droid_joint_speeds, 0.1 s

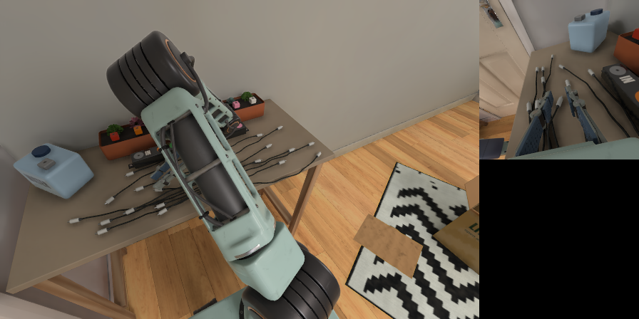R joints -21 46 -43 108 79 93 27, 485 141 829, -2 85 -53, 100 2 0, 32. Torso joints 210. Base. Camera -7 100 1348, 63 -30 -71, -43 -90 0

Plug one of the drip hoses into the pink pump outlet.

[-0.12, -0.19, -0.08, 0.32, 0.14, -0.24, 0.10, 0.77, 0.000, 0.000, 0.000, 0.00]
